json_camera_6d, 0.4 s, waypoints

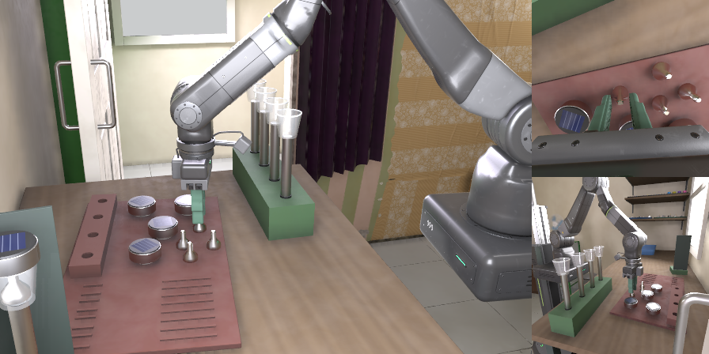R -128 69 1062, -1 92 39, 1 39 -92, 25. Camera 527, 1 -92 -39
{"arm": {"position": [-0.128, 0.069, 1.062], "rotation": [1.000, 0.008, 0.015, 0.011, 0.391, -0.920], "gripper": 0.025}}

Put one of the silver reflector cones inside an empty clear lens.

{"arm": {"position": [-0.128, 0.069, 1.062], "rotation": [1.000, 0.008, 0.015, 0.011, 0.391, -0.920], "gripper": 0.000}}
